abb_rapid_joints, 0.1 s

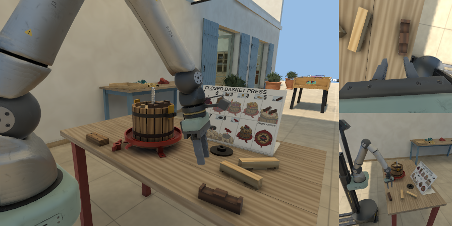R joints 21 22 -5 124 -19 26 65, 423 -226 112, 6 -22 -97, -96 -27 0, 38. Torso joints 462. Base. Camera -27 -483 361, 74 63 -23, 65 -76 1
MoveAbsJ [21.3,22.5,-4.7,124.3,-19.2,25.8,65.4], vmax, fine, tool0;
g_MoveTo 38.4;
Set_torso [462.2];
Set_base [0.0,0.0,0.0];

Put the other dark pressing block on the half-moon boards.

MoveAbsJ [21.2,24.9,-8.4,124.1,-19.8,23.4,69.2], vmax, fine, tool0;
